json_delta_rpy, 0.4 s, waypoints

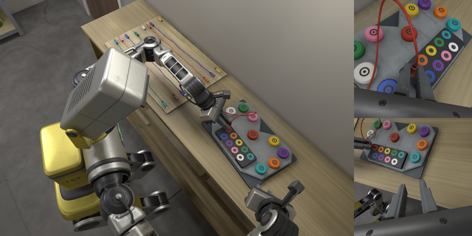R 452 -336 181, 36 48 -80, 67 -73 -13, 24. L 499 -47 69, 48 -51 -72, -73 -69 0, 11. Base. Camera 157 -435 928, 17 48 -86, 94 -35 -1

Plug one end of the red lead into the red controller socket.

{"right": {"position": {"x": 0.2, "y": -0.1, "z": -0.2}, "rotation": {"roll": -0.4, "pitch": -0.1, "yaw": -0.7}}, "left": {"position": {"x": 0.1, "y": 0.1, "z": -12.9}, "rotation": {"roll": -0.3, "pitch": 0.5, "yaw": 0.0}, "grip": 0.00}}
